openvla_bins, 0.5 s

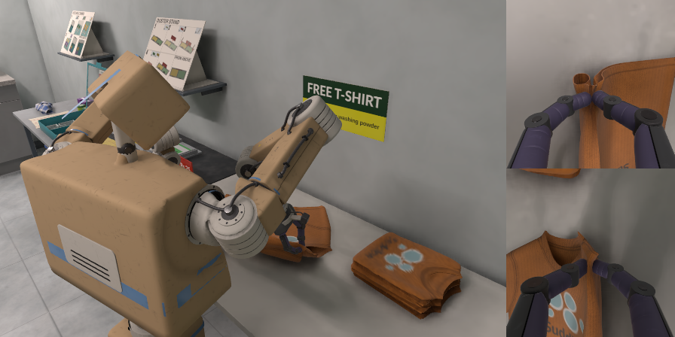R 133 221 1114, 45 75 49, -52 67 -54, 0, tips 0 -9 145, 0 8 146. L -220 130 1339, 17 69 70, 51 -67 54, 0, tips 0 10 144, 0 -6 143. Base. Camera 1579, -5 -90 -44

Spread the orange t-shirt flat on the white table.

123 149 128 128 128 128 0 128 128 128 128 128 128 122 149 128 128 128 128 0 128 128 128 128 128 128 128 128 128
